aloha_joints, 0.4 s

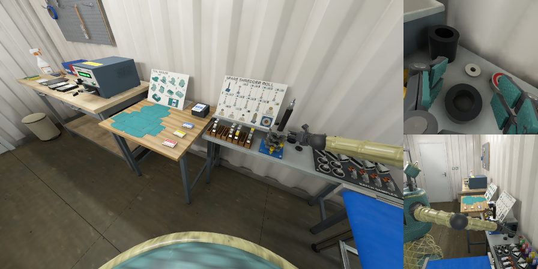R joints 112 64 40 94 14 21 97, 907 -552 16, 86 -2 -50, -3 -100 -1, 76. Torso joints 557. Base. Camera 135 8 615, 76 8 -64, 11 -99 0
[1.954, 1.121, 0.699, 1.642, 0.250, 0.371, 1.695, 0.68, 0.557, 0.000, 0.000, 0.000]

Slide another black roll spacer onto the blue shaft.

[1.899, 1.124, 0.737, 1.634, 0.204, 0.378, 1.723, 0.68, 0.557, 0.000, 0.000, 0.000]
